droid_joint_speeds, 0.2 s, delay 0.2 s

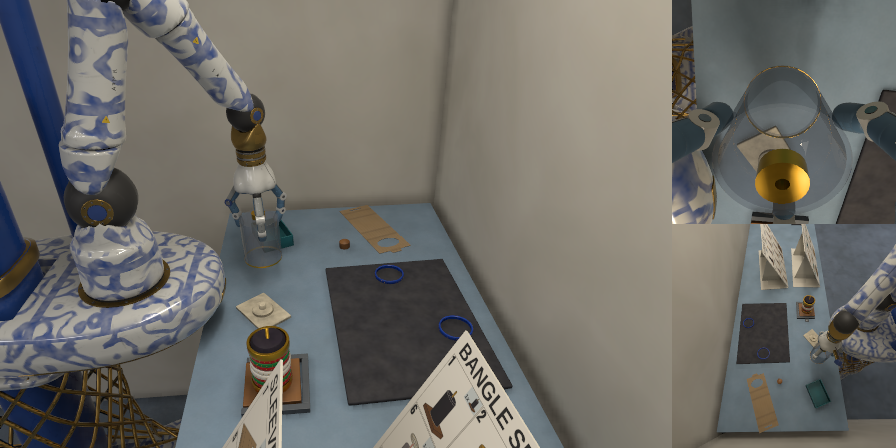R joints -10 7 27 138 -6 34 64, 299 176 148, 1 1 -100, 93 -37 1, 79, tips 0 -48 146, 40 23 146, -42 25 146. Torso joints 532. Base. Camera 395 -754 673, 7 86 -50, 100 -9 -2

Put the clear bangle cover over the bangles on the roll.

[0.39, -0.43, -0.51, 0.10, 0.20, 0.31, -1.05, 0.55, 0.000, 0.000, 0.000, 0.000, 0.000, 0.000, -0.005, -0.006, 0.003, 0.000, 0.000, 0.000, 0.00]
